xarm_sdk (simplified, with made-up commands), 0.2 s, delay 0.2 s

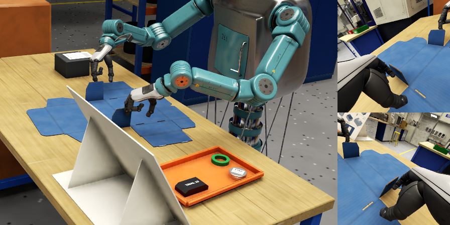R 616 -154 68, -5 35 -93, 95 30 6, 36, tips 15 12 124, 15 82 125, 6 44 74. L 628 162 67, -8 -35 -93, -93 37 -6, 35, tips 15 -12 124, 15 -82 125, 6 -44 74. Base. Camera 1393 1544 765, -49 -77 -40, -86 50 9
right.set_servo_cartesian([615.5, -154.3, 67.7, 176.4, -20.7, 108.7])
right.set_gripper_position(318)
right.move_thumb(15.5, 12.1, 124.5)
right.move_index(14.6, 82.3, 125.2)
right.move_middle(6.4, 43.7, 74.3)
left.set_servo_cartesian([628.1, 162.2, 66.9, -176.6, -20.9, -112.8])
left.set_gripper_position(313)
left.move_thumb(15.3, -12.2, 124.3)
left.move_index(14.6, -81.6, 125.2)
left.move_middle(6.4, -43.6, 74.3)
base.move(0.0, 0.0, 0.0)

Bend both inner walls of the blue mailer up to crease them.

right.set_servo_cartesian([567.0, -218.9, 73.0, 181.5, -5.1, 103.8])
right.set_gripper_position(315)
right.move_thumb(15.5, 12.0, 124.5)
right.move_index(15.6, 82.3, 125.2)
right.move_middle(6.4, 43.7, 73.7)
left.set_servo_cartesian([584.3, 231.4, 72.3, -181.7, -5.3, -108.4])
left.set_gripper_position(311)
left.move_thumb(15.4, -12.1, 124.3)
left.move_index(14.6, -81.4, 125.4)
left.move_middle(6.4, -43.5, 73.6)
base.move(0.0, -0.1, 0.0)
